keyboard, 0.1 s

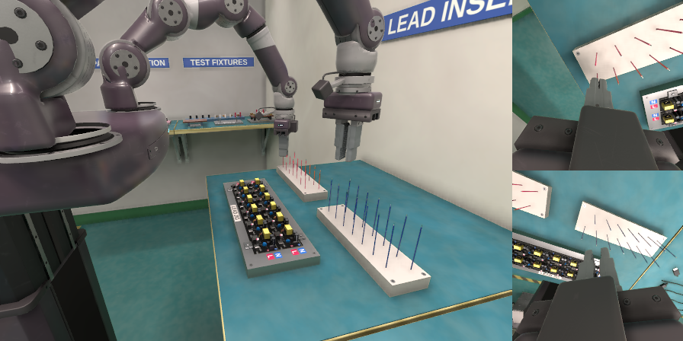R 183 149 486, 0 100 0, 71 0 -70, 12. L 92 246 836, 0 100 1, -33 1 -95, 0. Base. Camera 326, -1 35 94, 100 2 0

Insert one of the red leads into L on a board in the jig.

R> a1 f5 w1 L> r15 s1 x1
